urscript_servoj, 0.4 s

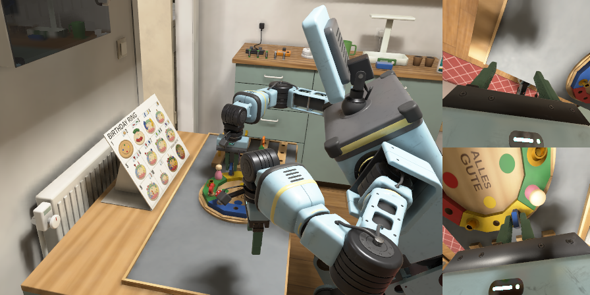R joints 126 29 -89 98 90 -90 -21, 533 -109 77, 0 1 -100, 100 1 0, 18. L joints 148 79 -98 130 -79 97 -113, 391 353 150, 0 1 -100, 26 -96 -1, 80. Torso joints 249. Base. Camera 330 1111 781, 18 -88 -45, -98 -21 3
servoj([2.1979, 0.5082, -1.5579, 1.7161, 1.5657, -1.5690, -0.3715]) # right
rq_move(213) # right
servoj([2.5811, 1.3749, -1.7189, 2.2707, -1.3756, 1.6978, -1.9715]) # left
rq_move(70) # left
set_torso([0.249])
set_base([0.000, 0.000, 0.0000])

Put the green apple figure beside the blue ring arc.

servoj([2.2179, 0.5079, -1.5398, 1.7156, 1.5869, -1.5931, -0.3707]) # right
set_base([0.000, 0.000, 0.0001])
